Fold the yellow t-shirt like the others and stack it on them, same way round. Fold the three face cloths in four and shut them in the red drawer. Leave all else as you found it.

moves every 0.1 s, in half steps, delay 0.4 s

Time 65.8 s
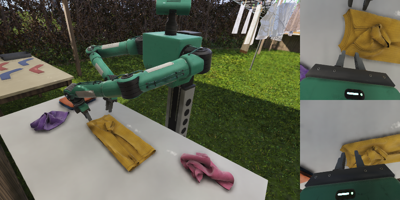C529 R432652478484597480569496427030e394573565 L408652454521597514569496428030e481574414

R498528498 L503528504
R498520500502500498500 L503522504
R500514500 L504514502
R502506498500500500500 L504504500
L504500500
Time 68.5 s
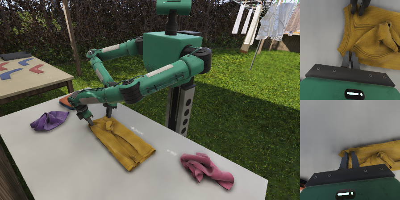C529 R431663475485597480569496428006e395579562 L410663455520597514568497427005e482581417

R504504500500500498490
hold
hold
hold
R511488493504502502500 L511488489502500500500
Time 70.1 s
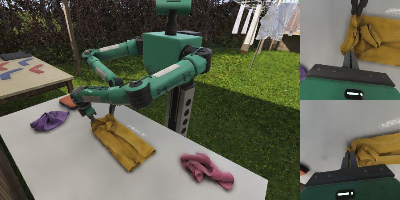C529 R440648466478597488569506427004e394575542 L419649446513597521568507427003e494573394

R537448462509500509500 L537446464509500507500e552478454
R537448462509500509500e528462419 L539446464509500509500e556482454
R539450462511500509500e533438413 L539448462511500509500e560488457
R539452460511500509500e539416412 L541452461511502509500e561494461
R539456458511500509500e549408415 L541456459511502509500e561494465
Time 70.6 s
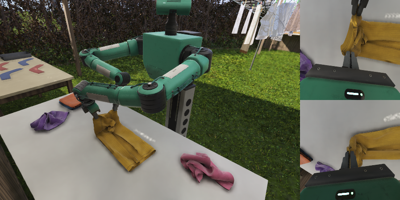C529 R449634457470595496568518429004e398570521 L427635436506595529568518428003e507568379

R539460458511500509500e556414420 L541460461511500509500
R541466461509500509500e559434429 L539464460511500509500
R537472464509500509500e560440439 L537472464509500509500
R523484479505500507500e541460463 L523484479505500505500
hold
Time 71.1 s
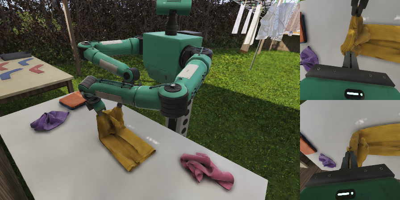C529 R459621445462592505565531431004e408551497 L438621425498592538565530430003e525564367

L497498506500500500500
hold
hold
hold
hold
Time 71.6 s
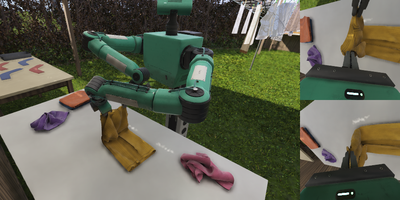C529 R467615437456589511563540433004e420538484 L445615417492589545563539433003e537563362

hold
R500498504
hold
hold
hold
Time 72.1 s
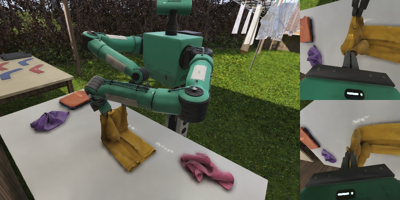C529 R467615437456589511563539433004e420538484 L445615417492589545563539433003e537563362

hold
hold
hold
hold
hold
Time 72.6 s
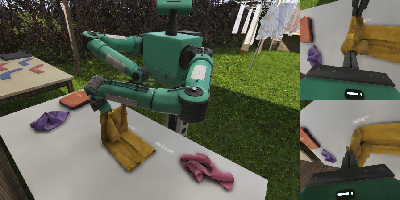C529 R467615438456589511563539433004e420538484 L445615417492589545563539433003e537563362

hold
R498498504 L500498504
R497498506 L497498506 B500502500
R495498507 L495498507 B500503500
R495498509 L495498507 B500504500
R493498511 L495498509 B499505500
R490498513 L492498513 B499507500
R492498513 L490498515 B500508500
R490498515 L488498515 B500508501
R486500516 L486498516 B499509501
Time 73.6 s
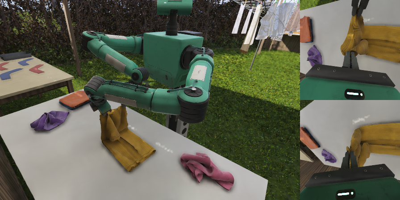C529 R466615438456589511563539433004e419538485 L444615417492589545563539433003e537563361

R486500518 L486498518 B499510500
R487498521 L485498520 B499511500
R485498520 L485498520 B499511500
R481498522 L483498522 B499512500
R481498524 L481498524 B500513501
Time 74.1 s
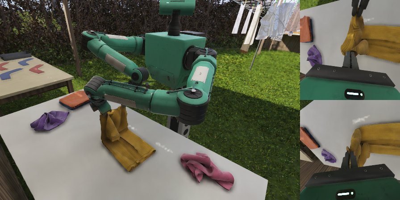C529 R466616438456589511563539433004e420538485 L444615417492589545563539433003e536564360

R481498524 L481498524 B500514501
R481498524502502500500 L479498522e470496515 B499514500
R479498524 L479498526 B499515500
R481498528 L481496528 B499516501
R479498528 L479498528 B499516501
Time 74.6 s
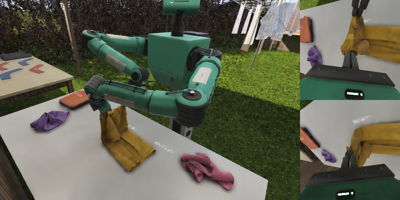C529 R466615438456589511563539433004e420537485 L444615418492589545563539433003e535565358

R479498526 L477500525 B499516500
R479498528 L477498527 B499516500
R477500527 L477498527500502502500 B499517501
R479500528 L479498528 B499517501
R479498528 L479498528e469496520 B499517501
